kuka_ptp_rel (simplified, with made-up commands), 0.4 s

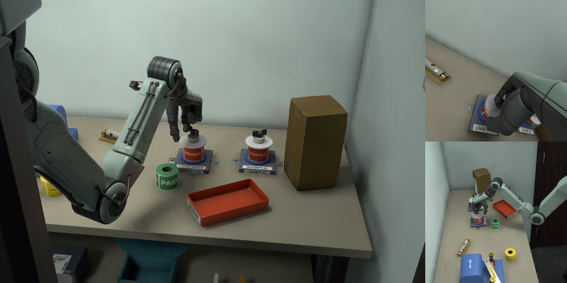R joints 28 24 108 3 -95 -4, 621 -259 1014, 0 0 -100, 92 -40 0, 25, tips 19 24 148, 20 85 150, 8 52 89, -13 48 79. Torso joints 683. Base. Camera -583 -326 1668, 87 -2 -50, -1 -100 1

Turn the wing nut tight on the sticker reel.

PTP_REL {A1 2.01, A2 2.14, A3 -3.68, A4 1.20, A5 1.47, A6 -1.62}
GRIP(27.6)
SET_index({index_x 0.6, index_y 2.7, index_z -0.2})
